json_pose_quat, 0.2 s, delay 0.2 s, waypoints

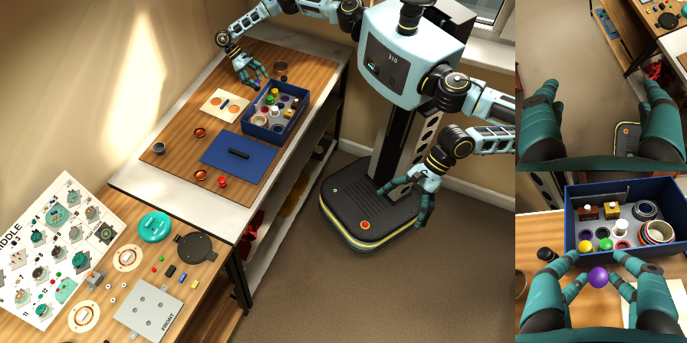R 372 -430 109, -28 65 -71, 92 39 0, 46, tips 19 -38 135, 19 25 134, -19 17 133, -19 -26 132. L 403 416 312, 61 5 -79, 9 -100 0, 112, tips 19 66 131, 19 -66 131, -19 -66 131, -19 66 131. Base. Camera 967 734 1316, -24 -52 -82, -85 51 -7
{"right": {"position": [0.372, -0.430, 0.109], "rotation": [0.321, -0.510, -0.770, -0.210], "gripper": 0.046, "thumb": [0.019, -0.038, 0.135], "index": [0.019, 0.025, 0.134], "middle": [-0.019, 0.017, 0.133], "ring": [-0.019, -0.026, 0.132]}, "left": {"position": [0.403, 0.416, 0.312], "rotation": [0.013, -0.945, -0.042, -0.324], "gripper": 0.112, "thumb": [0.019, 0.066, 0.131], "index": [0.019, -0.066, 0.131], "middle": [-0.019, -0.066, 0.131], "ring": [-0.019, 0.066, 0.131]}, "base": [0.000, 0.000, 0.000]}

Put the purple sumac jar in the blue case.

{"right": {"position": [0.372, -0.430, 0.129], "rotation": [0.317, -0.511, -0.771, -0.209], "gripper": 0.051, "thumb": [0.019, -0.041, 0.135], "index": [0.019, 0.027, 0.134], "middle": [-0.019, 0.013, 0.131], "ring": [-0.019, -0.022, 0.131]}, "left": {"rotation": [0.013, -0.946, -0.041, -0.323]}}
